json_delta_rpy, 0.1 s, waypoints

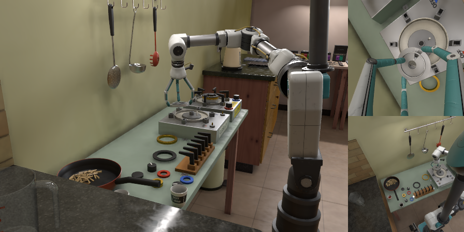R 586 -437 935, 5 -29 -95, -39 87 -29, 69, tips 0 -9 195, 53 22 199, -53 22 200. Camera 142 1017 1357, 29 -90 -31, -95 -31 1

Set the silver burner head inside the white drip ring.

{"arm": {"position": {"x": -24.6, "y": -12.3, "z": 3.0}, "rotation": {"roll": -3.7, "pitch": -1.1, "yaw": -11.8}, "grip": 0.31, "thumb": {"thumb_x": 0.0, "thumb_y": -0.6, "thumb_z": -0.4}, "index": {"index_x": -23.7, "index_y": -5.5, "index_z": -1.7}, "middle": {"middle_x": 22.2, "middle_y": -4.6, "middle_z": -1.6}}}
